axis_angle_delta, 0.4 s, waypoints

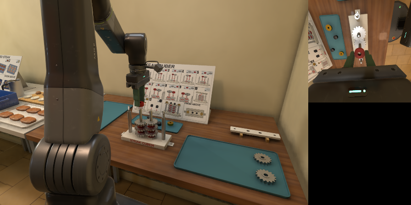R 459 63 172, 0 0 -100, -100 -1 0, 32. Base. Camera -153 -271 443, 85 37 -37, 40 -92 -1

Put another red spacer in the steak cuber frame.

position: -0.2 -0.2 -0.4; rotation: -0.75 0.65 -0.12 0.2; gripper: 2.0
base: 0.0 0.0 0.0
